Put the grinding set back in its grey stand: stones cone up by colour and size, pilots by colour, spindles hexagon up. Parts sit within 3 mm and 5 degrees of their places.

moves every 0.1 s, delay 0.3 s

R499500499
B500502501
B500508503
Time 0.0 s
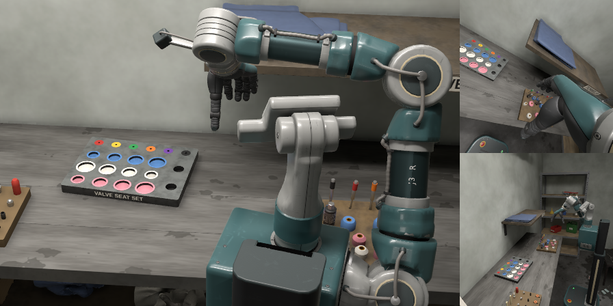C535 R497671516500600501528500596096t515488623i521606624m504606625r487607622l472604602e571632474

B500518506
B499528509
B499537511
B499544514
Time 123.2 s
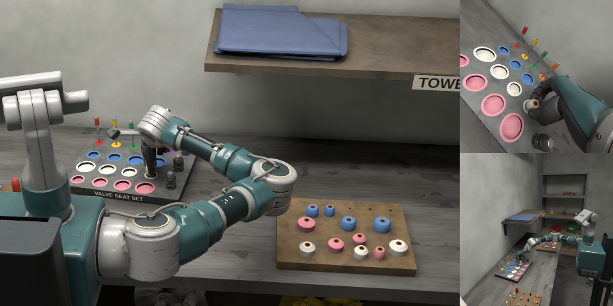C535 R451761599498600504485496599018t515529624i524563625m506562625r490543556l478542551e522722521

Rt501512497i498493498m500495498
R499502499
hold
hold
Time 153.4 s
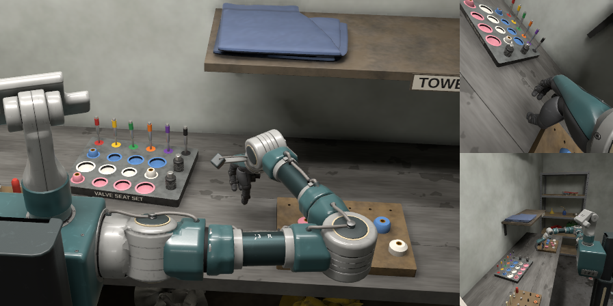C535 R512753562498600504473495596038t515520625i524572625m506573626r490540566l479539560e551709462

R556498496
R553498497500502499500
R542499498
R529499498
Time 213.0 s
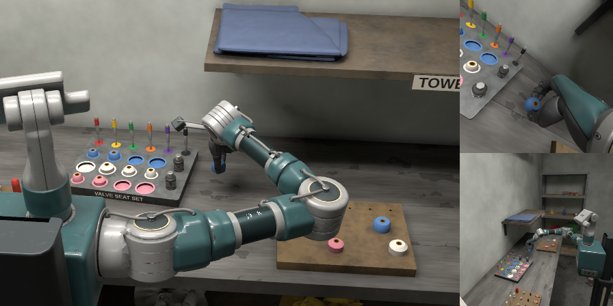C535 R490749590499600505505495600029t515524624i524568626m506568625r490543556l478542551e540714501

R447497524501494500500t501509498i499494498e466500539
R447495525501494500500e464500536
R448497524500494500500t501511498e463499533
R449500523500494500500t502513498i499493499m500496499
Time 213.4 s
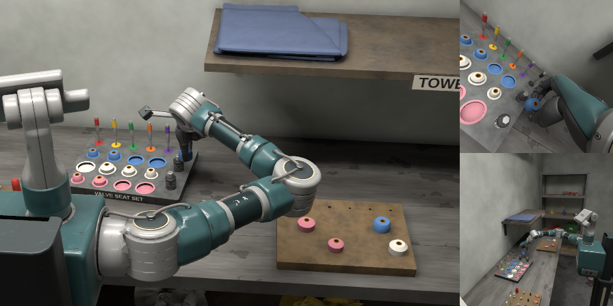C535 R469748600499600504497496600030t515523624i524567626m506568625r490543556l478542551e527713517

R455509520500495500500t502514497i499492499
R463520517501496500500i499491498
R475528511t501511497i499492498
R487528505t501509498i499493498m500497499
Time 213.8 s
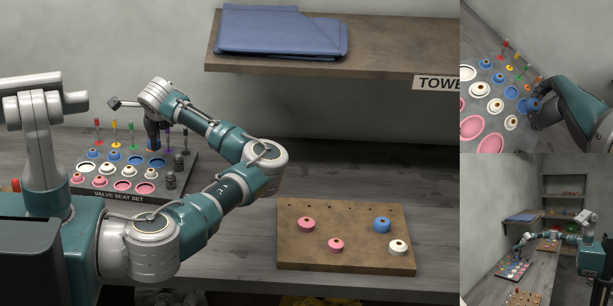C535 R448747611499600504488496599029t515524625i524568626m506568625r490543556l478542551e512713530

R495520501t501508498
R499510499500499500500
Rt501510498
Rt501512498m500497499
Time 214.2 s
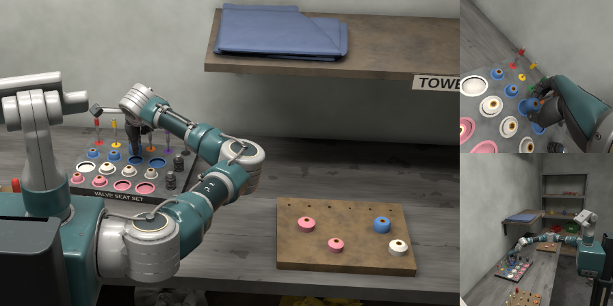C535 R439758615499600504486496599030t515524624i524568626m506568625r490543556l478542551e506719533

Rt501513497i499493498
R499500499m500496498
R499503499
R499505500i498492498
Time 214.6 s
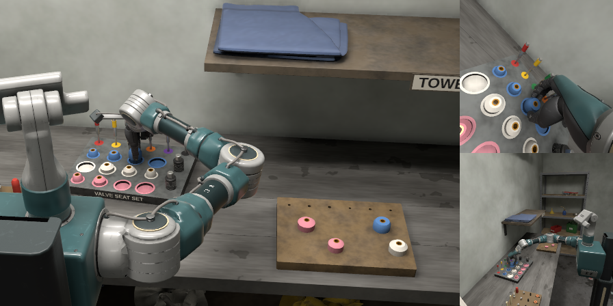C535 R439759615499600504485496599029t515524624i524568626m506568625r490543556l478542551e506719533

R499506500t502513497i498491498
R499505499t502514497m500495499
R499505498t502515497
R499504499
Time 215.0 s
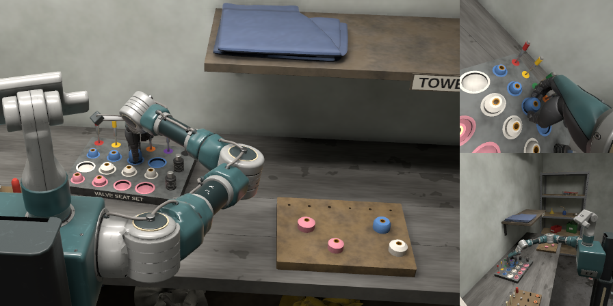C535 R439761616499600504485496599029t515524624i524568626m506568625r490543556l478542551e506720533

Rt502514497
Rt501513497
Rt501512497i499491498m500496499
Rt501511497i499492498
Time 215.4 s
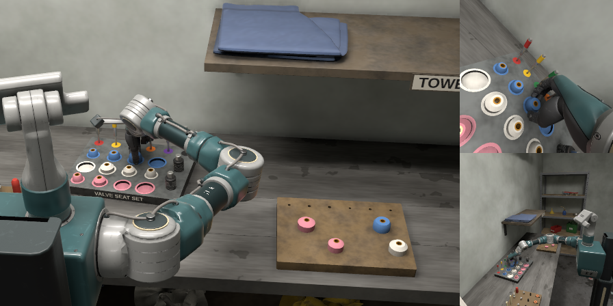C535 R439763616499600504485496599029t515524624i524568626m506568625r490543556l478542551e506721533

Rt501506499i500496499m500498499
R499500499t501500500i499500500m500499500
Rt500499500i500501500m500501500
Rt500499500i500502500m500502500
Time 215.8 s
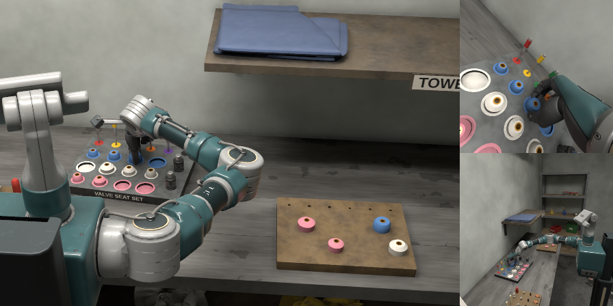C535 R439763616499600504485496599030t515524624i524568626m506568625r490543556l478542551e506721533

Rt500498500i500502500m500503500
Rt500498500i500503500m500503500
Rt500495500i500506500m500505500r500499504l501498502
Rt500496500i500505500l500499503
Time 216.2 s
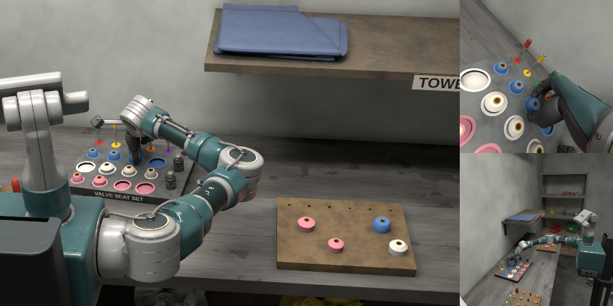C535 R439763616499600504485496599034t515522624i524570626m506570625r490543556l478542551e506721533

R499498499t500498500i500503500r500498507l500498506
R499497499
R500491498r499501503l500500503e500494501
R501482498500501500500r500500502l501500502e501490501
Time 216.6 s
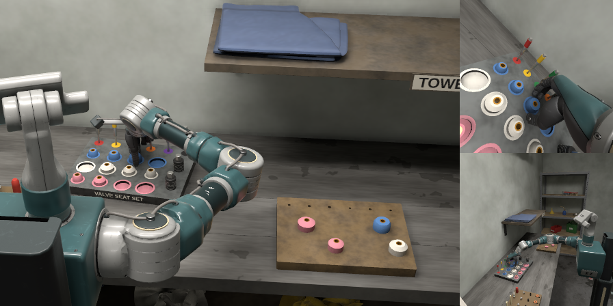C535 R439763616499600504485496599043t515518624i524576626m506575625r490542560l478540555e506721533

R506472495r500500502e507486498
R514466489500502500500e514485494
R526469481500504500500r500499501l500500501e525485487
R536479473500506500500r500499501
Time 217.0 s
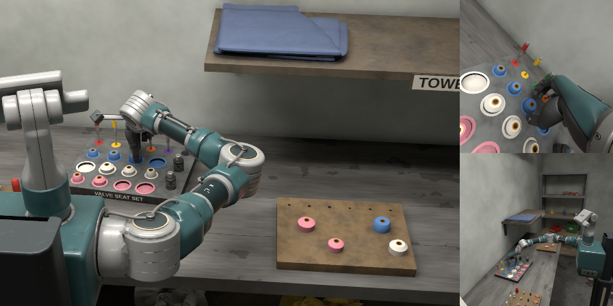C535 R440757615499600504485496599043t515518624i524576626m506575625r490541564l479539558e507718533

R543491469500506500500
R546497468500506500500
R546501467500507500500
R546502467500507500500
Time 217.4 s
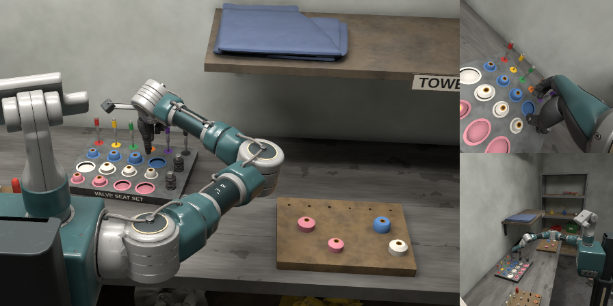C535 R451748607499600504491496600043t515518624i524576626m506575625r490540566l478539559e516714528

R546501467499507500500e533496460
R546501467499507499500
R545501467500507499500
R545502467500506500500
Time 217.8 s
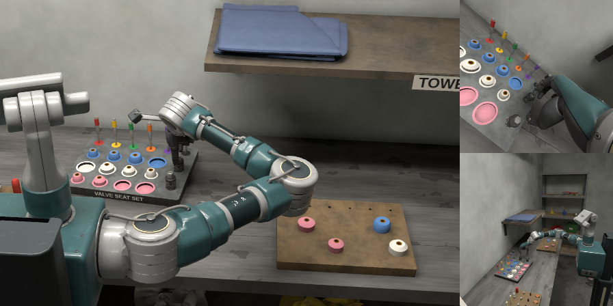C535 R473749592499600505502495600043t515518624i524576626m506575625r490540566l478539559e535714509

R546501467500506500500
R546501467499507500500
R546501467499507500500
R546500467500506500500
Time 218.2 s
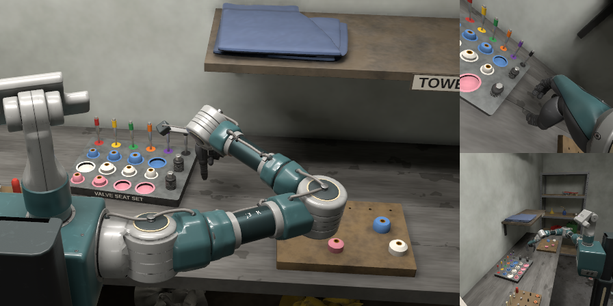C535 R492750578499600505511495599043t515518624i524576626m506575625r490540566l478539559e545712489

R546501466500506499500
R546501467499507499500
R545501467499507500500
R546501467500507500500
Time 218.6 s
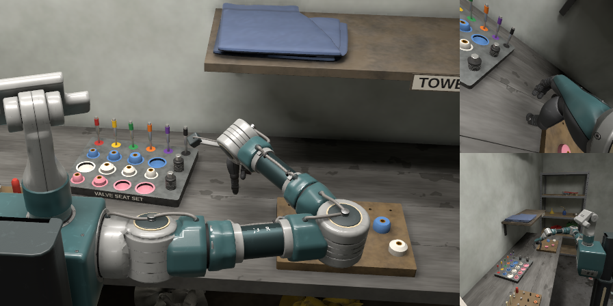C535 R512750565499600505521495598043t515518624i524576626m506575625r490540566l478539559e550709467

R546501467500507500500
R546501467500507500500e493491454
R545501467500506500500
R545501467500506500500
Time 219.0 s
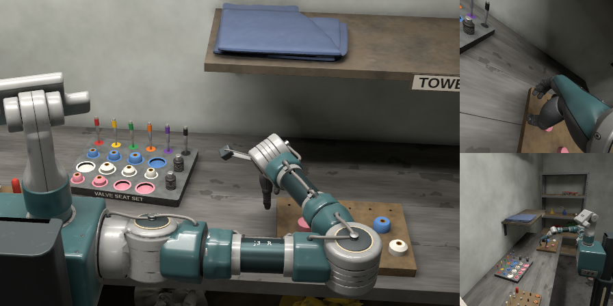C535 R531751551500600505531495595043t515518624i524576626m506575625r490540566l478539559e550705446

R545502468499507499500
R544501469499507499500
R537501473500505500500e490497476
R528502479500504500500
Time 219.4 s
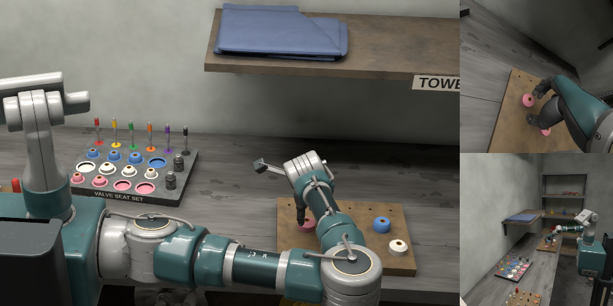C535 R550752538500600505539495592043t515518624i524576626m506575625r490540566l478539559e545701430

R516502488
R507501495
hold
hold
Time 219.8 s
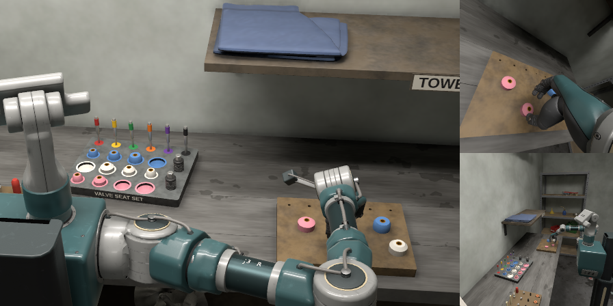C535 R562753529500600505545495589043t515518624i524576626m506575625r490540566l478539559e542700422

hold
hold
hold
R498499501
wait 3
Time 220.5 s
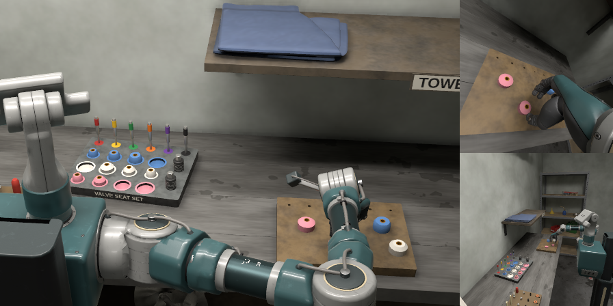C535 R563753529500600505545496589043t515518624i524576626m506575625r490540566l478539559e542700422

R499507500
R499515500
R499519500
R498518500
R498516500
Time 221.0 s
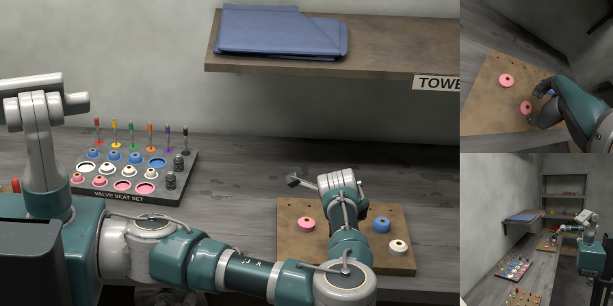C535 R562755529500600505545496589043t515518624i524576626m506575625r490540566l478539559e542700423

R498514500
R499508500
hold
hold
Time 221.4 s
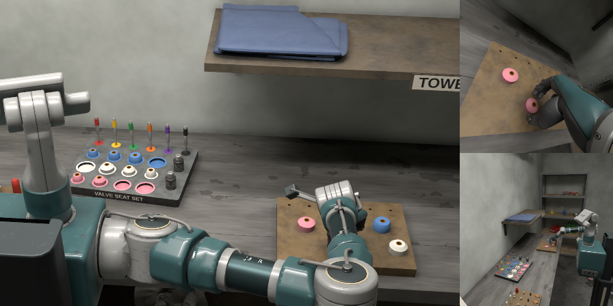C535 R562762529500600505545496589043t515518624i524576626m506575625r490540566l478539559e543700424

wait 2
Rt500503500i500495500m500497500
Rt500505500i500493500m500495500
Rt500505500i500493500m500495500
Rt500505500i500495500m500495500
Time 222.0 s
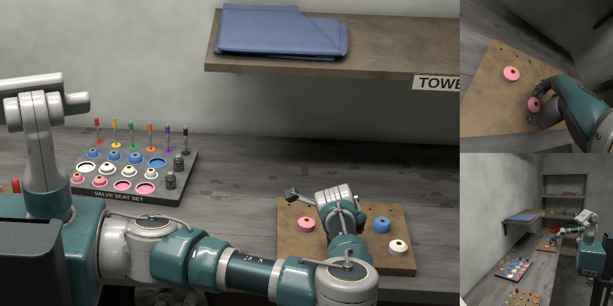C535 R562764529500600505545496589042t515518624i524575626m506575625r490540566l478539559e543700424

Rt500504500m500496500
Rt500503499i499496499m500498499
Rt501509498i499494498m500496498r500500498l501500498
Rt501516496i499491497m500494497r500500497
Rt501517496l501500497
